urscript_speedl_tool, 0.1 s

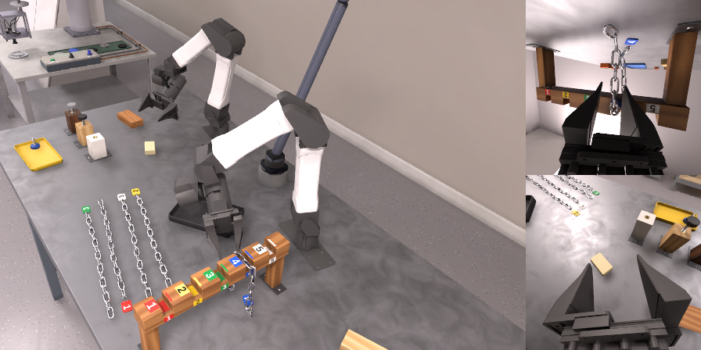R -333 723 1329, -40 52 -75, -92 -24 33, 75. L -18 747 700, 26 44 -86, 96 -15 22, 35. Camera 839, 5 58 81, 100 -8 0

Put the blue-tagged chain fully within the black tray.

speedl(in_tool([0.000, 0.000, 0.000, 0.00, 0.00, 0.00]), a=5) # right
rq_move(0) # right
speedl(in_tool([0.023, 0.006, 0.082, -0.12, 0.00, -0.22]), a=5) # left
rq_move(135) # left
